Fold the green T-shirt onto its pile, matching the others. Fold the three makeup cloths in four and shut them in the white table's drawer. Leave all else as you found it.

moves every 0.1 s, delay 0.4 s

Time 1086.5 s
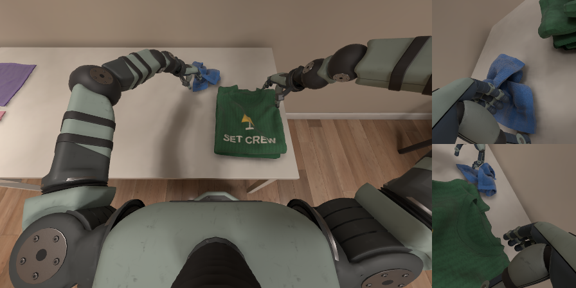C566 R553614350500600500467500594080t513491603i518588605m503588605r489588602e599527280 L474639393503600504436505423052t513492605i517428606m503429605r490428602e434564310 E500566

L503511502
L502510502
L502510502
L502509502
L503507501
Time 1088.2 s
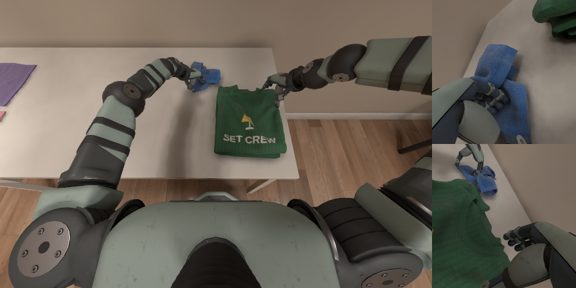C566 R553614350500600500467500594080t513491603i518588605m503588605r489588602e599528280 L477647397503600504436505423050t513494604i517431606m503432605r490431602e443575311 E500566

Lt500494500i500505500m500505500r500505500
Li500506500m500505500r500505500
Lt500495500i500506500m500505500r500506500
Lt500495500i500506500m500505500r500506500
Lt500495500i500507500m500505500r500506500
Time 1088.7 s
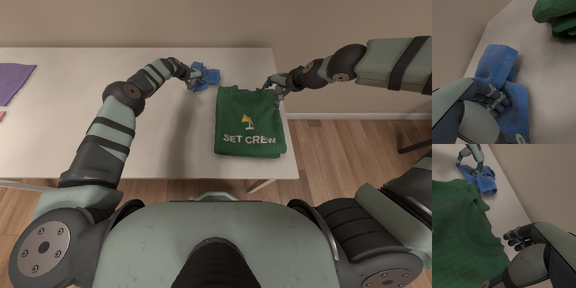C566 R553614350500600500467500594080t513491603i518588605m503588605r489588602e599527280 L477647397503600504436505423041t513491604i517436606m503438605r490438602e443575311 E500566

Lt500495501i500507500m500505500r500506500
Lt500495500i500507499m500505500r500506500
Lt500494500i500508499m500505500r500506500
Lt500493500i500507500m500506500r500506500
Lt500494500m500506500r500506500
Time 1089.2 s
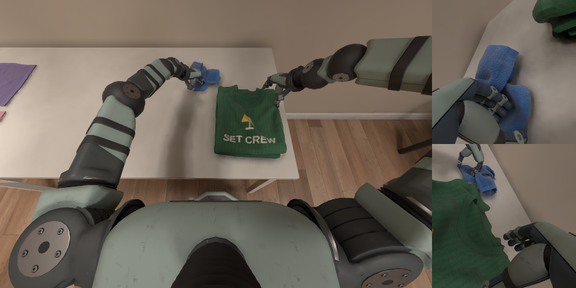C566 R553614350500600500467500594080t513491603i518588605m503588605r489588602e599527280 L477647397503600505436506423028t512486604i517444606m503445605r490447602e443575311 E500566

Lt500494500i500506500m500506500r500506500
L499504497t500493500i500507499m500506500r500506499
Lt500493500i500507499m500506500r500506499
Lt500493500i500507499m500506500
Lt501493499i500505498m500506499
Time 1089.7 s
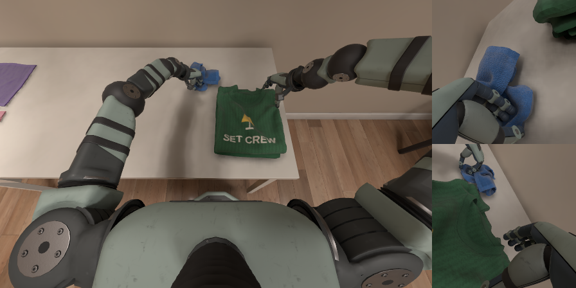C566 R553614350500600500467500594080t513491603i518588605m503588605r489588602e599527280 L477647397503600505436506423014t512479605i517453606m503453606r490456603e443575311 E500566

Lt501492499m500505499
Lt502487496i499505498m500504498
Lt503476491i499511495m501507496
L498504497t505465483i498518491m502510494
Lt505464482i497519490m502511494
Li496517491
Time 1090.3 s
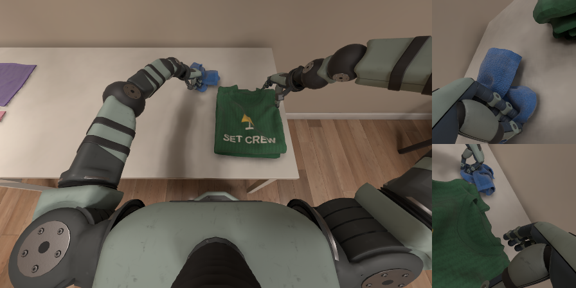C566 R553614350500600500467500594080t513491603i518588605m503588605r489588602e599527280 L477647397503600505436506423003t512474605i518459605m503459606r490462602e443576311 E500566

Li497518490
Lt506465482i497519490m503511494
hold
Lm503512494
Lt506464481i497520489
L498502497
L497496496m503512493
L496487495t506463481
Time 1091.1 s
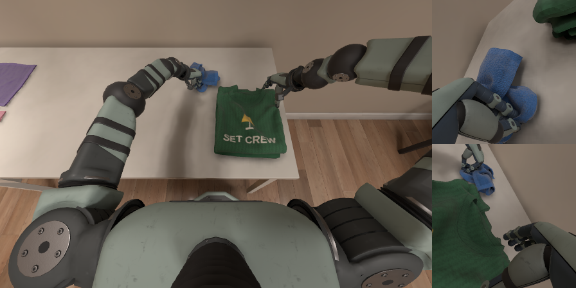C566 R553614350500600500467500594080t513491603i518588605m503588605r489588602e599527280 L477647397503600505436506423000t511472605i518460605m502460606r490462602e443576311 E500566

L494474493
L493464491
L492462489501501499500
L492463487502502498500e477473494
L492465485502502498500e476476492
L492465484502502498500
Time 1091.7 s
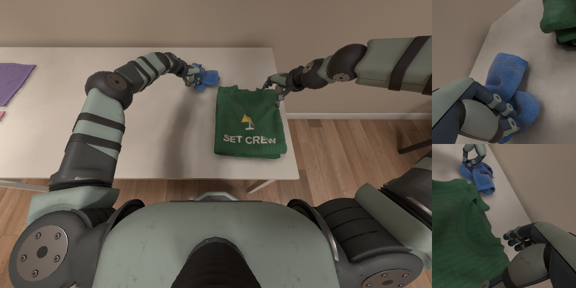C566 R553614349500600500467500594080t513491603i518588605m503588605r489588602e599527280 L475638394503600504436505423000t511472605i518460605m502459606r490462602e437564310 E500566

L492465482502502498500
L492466481501501498500
L492467480501501498500
L492468480502502498500
L492468479502502498500
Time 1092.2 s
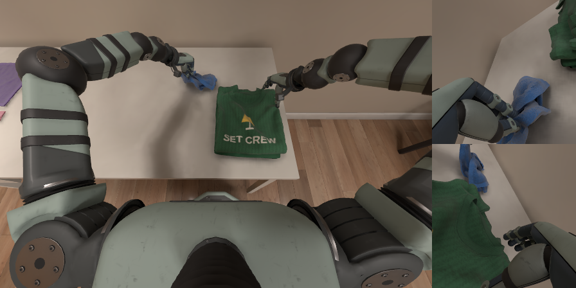C566 R553614350500600500467500594080t513491603i518588605m503588605r489588602e599527280 L471619387507599508434511426000t512472605i518460605m502459606r490462602e422548304 E500566

L492468478502502498500
L492469477502502498500
L493470476502502498500e481489480
L493471475502501498500e481491479
L494472475501501498500e483491479
